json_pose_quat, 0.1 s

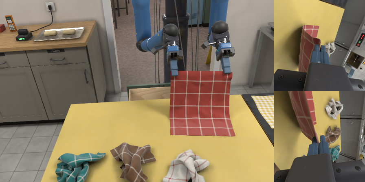R 505 -83 993, 77 0 -64, 64 0 77, 6. L 505 153 990, 77 0 -64, 64 -1 77, 2. Base. Camera 1492 -210 1547, -84 -4 -54, -1 100 -7
{"right": {"position": [0.505, -0.083, 0.993], "rotation": [0.300, 0.640, 0.640, 0.300], "gripper": 0.006}, "left": {"position": [0.505, 0.153, 0.990], "rotation": [0.297, 0.643, 0.639, 0.300], "gripper": 0.002}, "base": [0.000, 0.000, 0.000]}

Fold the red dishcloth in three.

{"right": {"position": [0.476, -0.083, 0.976], "rotation": [0.300, 0.640, 0.641, 0.300], "gripper": 0.007}, "left": {"position": [0.477, 0.153, 0.974], "rotation": [0.296, 0.644, 0.639, 0.300], "gripper": 0.000}}
